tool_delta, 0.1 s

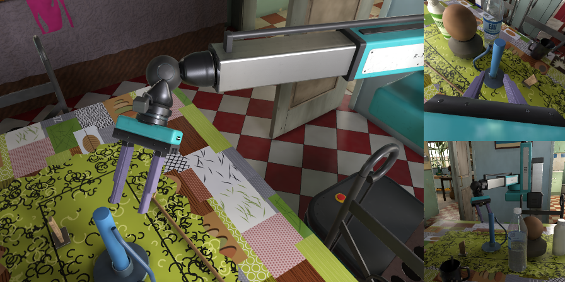R -171 565 411, -27 71 -65, -93 -1 38, 54. Camera 731, -1 69 72, 100 1 0

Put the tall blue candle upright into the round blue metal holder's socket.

R500501486500500500500
